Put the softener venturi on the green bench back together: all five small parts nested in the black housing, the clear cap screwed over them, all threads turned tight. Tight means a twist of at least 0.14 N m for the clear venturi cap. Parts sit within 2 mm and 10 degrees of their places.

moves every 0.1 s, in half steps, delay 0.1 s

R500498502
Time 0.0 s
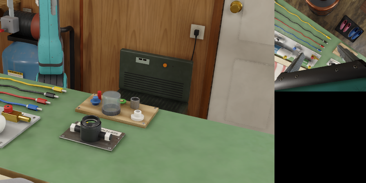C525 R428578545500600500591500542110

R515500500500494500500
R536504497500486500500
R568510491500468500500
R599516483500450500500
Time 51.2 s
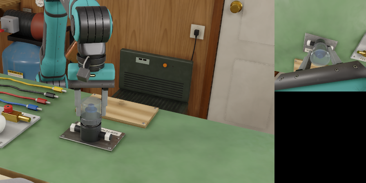C525 R478622478500600500401500487052

R500500502500588500500
R500500502500626500500
R500500502500636500500
R500500502500640500500
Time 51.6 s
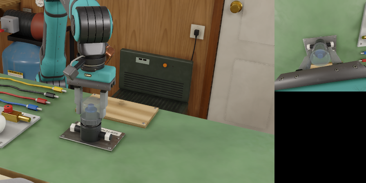C525 R478622478500600500406500534052

R500500502500640500500
R500500502500620500500
R500500502502592500500
R500498502502566500500
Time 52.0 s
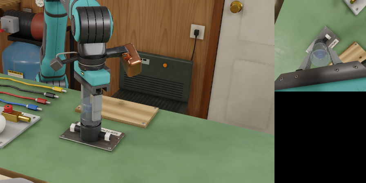C525 R478622478500600500460500591052

R500498502500552500500
R500498502500548500500
R500498502500548500500
R500498502500564500500
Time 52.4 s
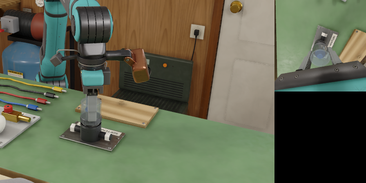C525 R478622478500600500485500599052

R500500502500590500500
R500500502500618500500
R500500502500632500500
R500500502500638500500
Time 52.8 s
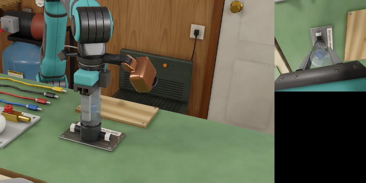C525 R478622478500600500536500593052

R500500502500640500500
R500500502500642500500
R500500500500642500500
R500500500500640500500
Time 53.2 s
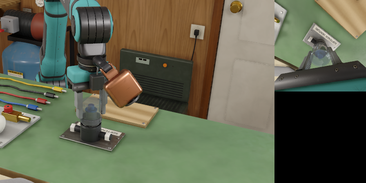C525 R478622478500600500592500539052

R500500500500640500500
R500500500500640500500
R500500500500640500500
R500500500500640500500
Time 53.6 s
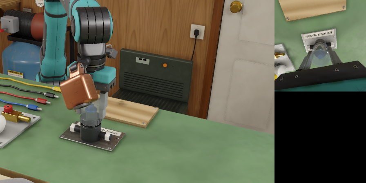C525 R478622478500600500588500452052

R500500502500642500500
R500500502500642500500
R500500502500642500500
R500500502500640500500
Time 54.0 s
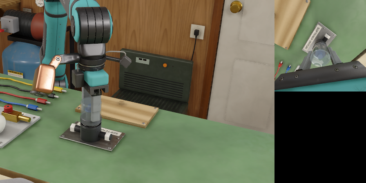C525 R478622478500600500526500403052

R499500502500640500500
R499500502500640500500
R499500502500640500500
R500500502500640500500
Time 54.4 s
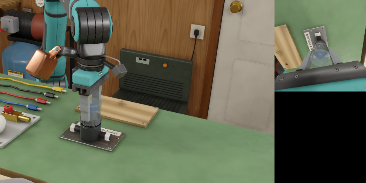C525 R478623478500600500449500414052

R500500502500616500500
R500500502500574500500
R499500502500534500500
hold
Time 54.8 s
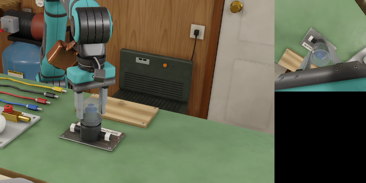C525 R478623478500600500413500451052

hold
hold
R500496502500500500500
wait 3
R499498502500498500510
hold
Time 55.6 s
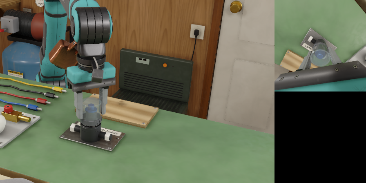C525 R478623478500600500412500452052

hold
R500498502500490500500
R500498502500452500500
R500498502500410500500
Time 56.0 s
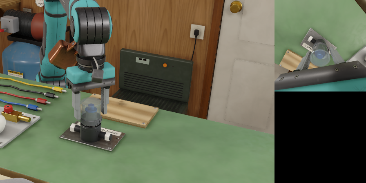C525 R478623478500600500414500449062

R500498502500376500500
R500498502500362500500
R500498502498358500500
R500496502498356500500
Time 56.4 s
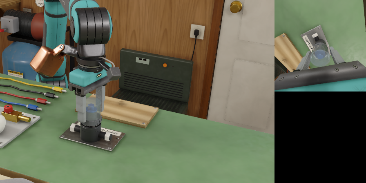C525 R478623478500600501464501407062

R499496502498356500500
R499496502500356500500
R500498502500356500500
R500498502500356498500
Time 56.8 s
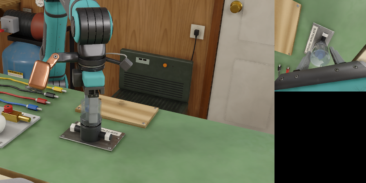C525 R478623478500600501535501406062

R500498502500356498500
R499496502500356498500
R499496502498358499500
R500496502498358499500
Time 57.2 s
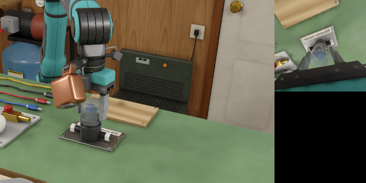C525 R478623478500600501596500472062

R500498502500356498500
R500498502500356500500
R500498502500356500500
R500496502500356500500
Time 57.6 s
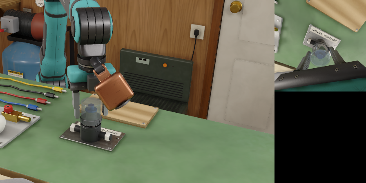C525 R478623478500600500591500541062

R499496502500356498500
R499498502500356498500
R499498502500358500500
R500498502500364500500
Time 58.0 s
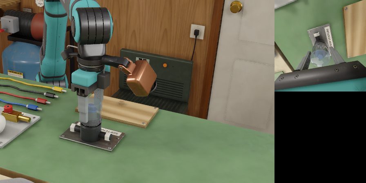C525 R478623478500600500531500595062

R500496502500402500500
R500498502502446500500
hold
R500498502
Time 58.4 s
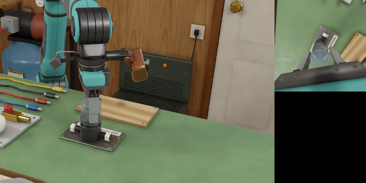C525 R478623478500600500469500595062

hold
hold
R500496502500500500460
R500496502500500500460
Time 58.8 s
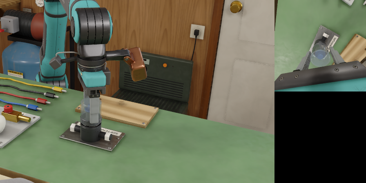C525 R478623478500600501469500595061

R500496502500500500460
R500498502500500500490
R500498502498524500490
R500498502500568500490
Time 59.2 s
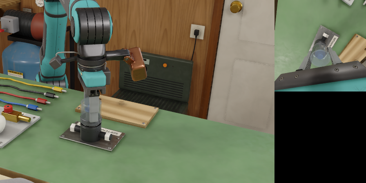C525 R478623478500600501469500595052

R500498502500610500500
R500498502500634500500
R500498502500642500500
R500498502500644502500
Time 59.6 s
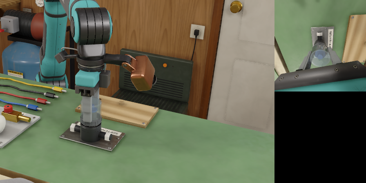C525 R478623478500600500527499596052

R500498502500644502500
R500498502500644502500
R500498502500644502500
R500498502500644502500
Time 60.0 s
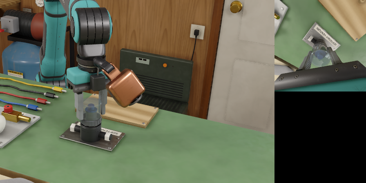C525 R478623478501600500593500536052

R500498502500644502500
R500498502502644501500
R500498502502628500500
R500498502502598500500
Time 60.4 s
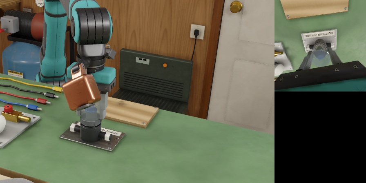C525 R478623478500600500594500466052

R500498502502572500500
R500498502502556500500
R500498502502550500500
R500498502502548500500
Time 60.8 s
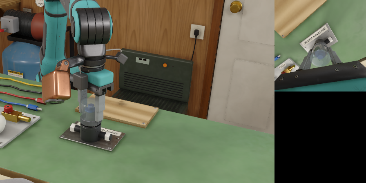C525 R478623478500600500568500427052

R500498502502564500500
R500498502502592500500
R500498502502620500500
R500498502502636500500
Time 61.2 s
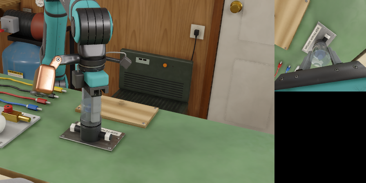C525 R478623478500600500528500404052

R500498502502642500500
R500498502502644500500
R500498502502644500500
R500498502502644500500
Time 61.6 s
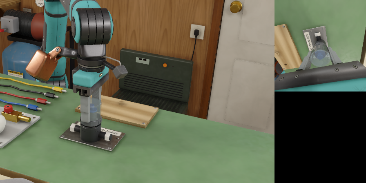C525 R478623478499600500449500414052

R500498502500620498500
R500498502500576498500
hold
hold
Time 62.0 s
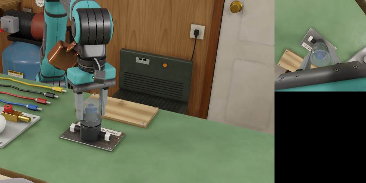C525 R478623478499600500413500450052

hold
hold
R500498502500500498510
hold
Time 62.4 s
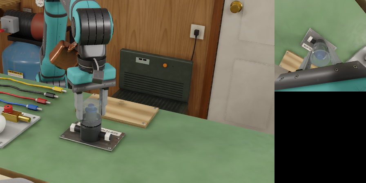C525 R478623478499600500412500452052

hold
R500496502500490500500
R500496502500452500500
R500496502500408500500
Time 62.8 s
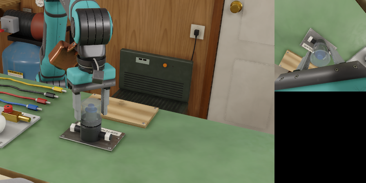C525 R478623478500600500414500450062

R499496502500374500500
R499496502500362500500
R500498502500360500500
R500498502500360500500
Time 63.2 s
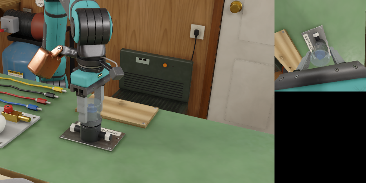C525 R478623478500600501464501407062

R500498502500358500500
R499496502498356499500
R499496502498354499500
R499496502498354499500
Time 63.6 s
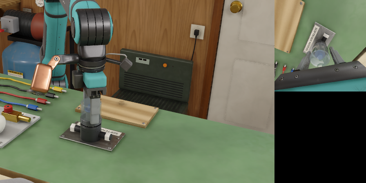C525 R478623478500600501552500415062

R500498502500354500500
R500498502500356500500
R500498502500358500500
R501496504500358498500
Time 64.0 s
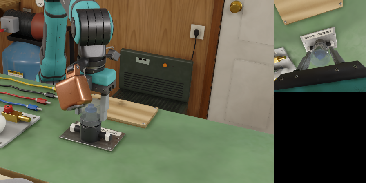C525 R478623478500600501596501471062

R501496504500356498500
R500496502500356498500
R499498502500358498500
R499498502500358498500
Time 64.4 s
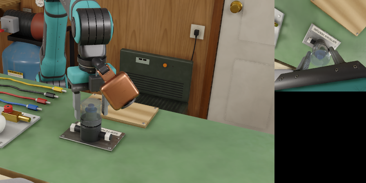C525 R478623478500600500581500559062

R499498502500356500500
R500496502500356500500
R500498502500358500500
R500498502500382500500
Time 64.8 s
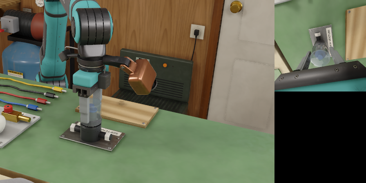C525 R478623478500600500513500599062

R500498502500426500500
hold
hold
hold
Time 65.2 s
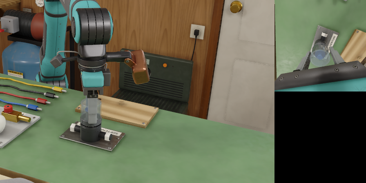C525 R478623478500600500480500598062

hold
R499496502500500500460
R499496502500500500460
R499496502500500500460
R499496502500500500490
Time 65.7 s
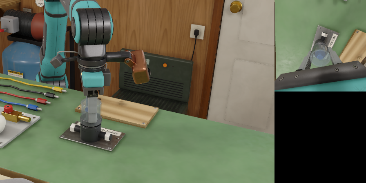C525 R478623478500600500480500598052

R499496502500508500490
R500496502500544500490
R500496502500588500500
R500496502500620500500
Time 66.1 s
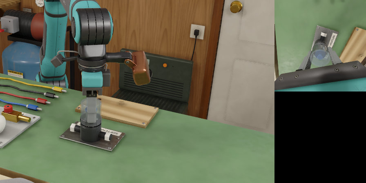C525 R478623478500600500492500600052

R499498502500634500500
R499498502500638500500
R499498502500640500500
R499498502500640500500
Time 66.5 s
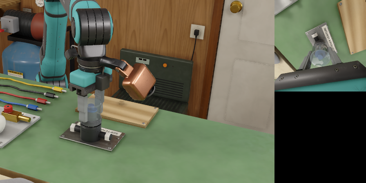C525 R478623478500600500570500571052

R499498502500640500500
R500498502500632500500
R500498502500606500500
R500496502500578500500
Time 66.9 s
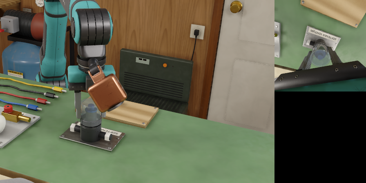C525 R478623478500600500599500512052

R500496502500558500500
R500496502500550500500
R500496502500548500500
R500496502500548500500
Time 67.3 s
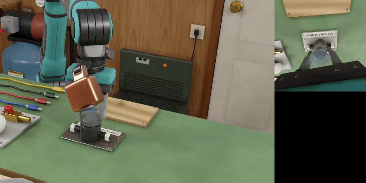C525 R478623478500600500597500476052

R500496502500568500500
R500496502500596500500
R500496502500622500500
R500498502500634500500
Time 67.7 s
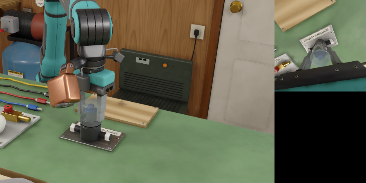C525 R478623478500600500573500431052

R500498502500628500500
R500496502500602500500
R500496502500574500500
R500496502500556500500
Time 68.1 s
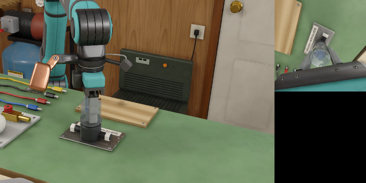C525 R478623478500600500522500403052

R500496502500548500500
R500496502500548500500
R500496502500548500500
R500496502500570500500
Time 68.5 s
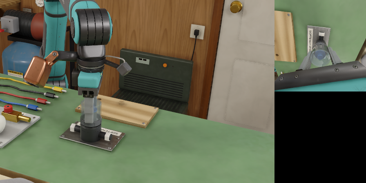C525 R478624478500600500490500400052

R500496502500600500500
R500498502500624500500
R500498502500636500500
R500496502500618500500
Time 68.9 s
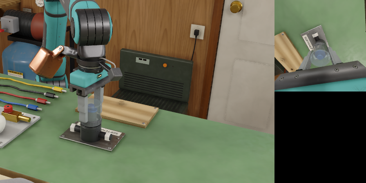C525 R478624478500600500434500425052

R500496502500578500500
hold
hold
hold
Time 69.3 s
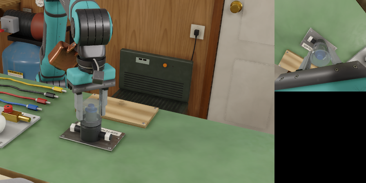C525 R478624478500600500413500451052

hold
R500496500500500500510
hold
hold
R500498502500490500500
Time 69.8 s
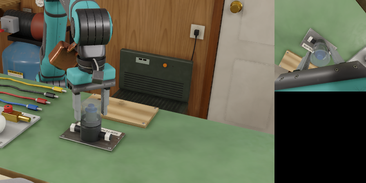C525 R478623478500600500413500451062

R500498502500454500500
R501498504500412500500
R500498502500378500500
R499498502500364500500
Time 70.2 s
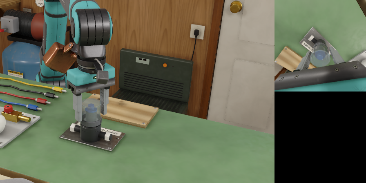C525 R478624478500600500424500435062

R499496502500360500500
R499496502500360500500
R500496502498360500500
R500498502498360499500
